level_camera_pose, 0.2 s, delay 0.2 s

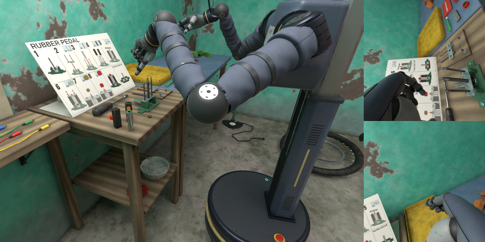R -6 101 1181, -74 57 -36, -48 -7 88, 96, tips 15 -12 123, 21 106 124, 4 106 125, -13 107 122, -28 104 102. L -158 209 788, -55 84 -2, 12 6 -99, 31, tips 15 -16 124, 15 -81 125, 6 -43 74, -10 -40 66, -21 -39 59. Base. Camera 1190, 1 48 88, 100 -3 0
R499525545426557464452493588096t500500500i500500500m500500500r500500500l500500500 L461552447445584498512506401031t500500500i500500500m500500500r500500500l500500500 B500500500

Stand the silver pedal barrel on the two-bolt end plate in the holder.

R498525545 L459558434475596489559507420023t500497500i500508500m501500500l501500500
